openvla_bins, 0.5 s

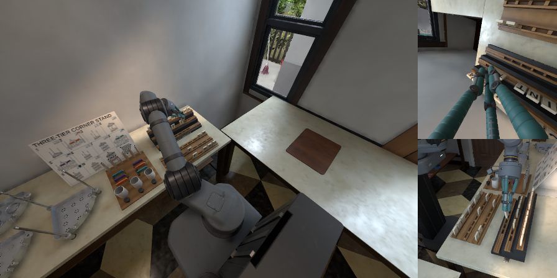R -188 -167 995, 45 14 88, 23 94 -26, 10. Base. Camera 823, 0 -65 -76

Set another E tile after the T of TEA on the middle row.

134 121 176 128 122 132 16 128 128 128
